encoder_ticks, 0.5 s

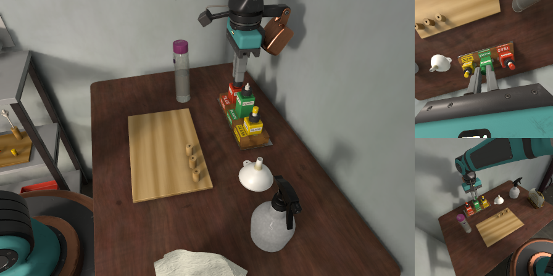R joints 0 4 109 0 67 21, 673 5 159, 0 0 -100, 35 94 0, 12. Camera 291 -460 522, 39 60 -70, 85 -52 2
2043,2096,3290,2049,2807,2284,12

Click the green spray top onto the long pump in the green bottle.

2050,2127,3259,2048,2804,2277,0
